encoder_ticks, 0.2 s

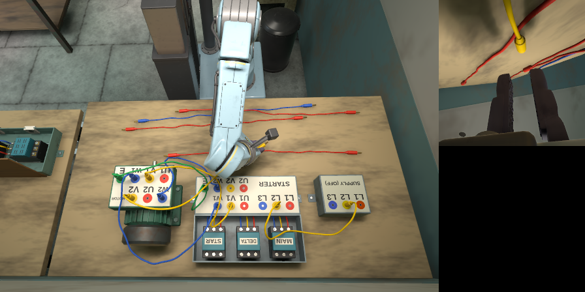R joints 93 29 -5 90 -8 115 0, 106 -451 53, 53 41 -74, -61 80 1, 17. Torso joints 291. Base. Camera 13 -753 779, -3 40 -92, 100 -1 -4
3102,2380,1990,3070,1962,3360,2044,17,291,0,0,2048

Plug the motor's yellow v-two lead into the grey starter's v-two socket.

3101,2380,1989,3072,1964,3356,2045,17,291,0,0,2048
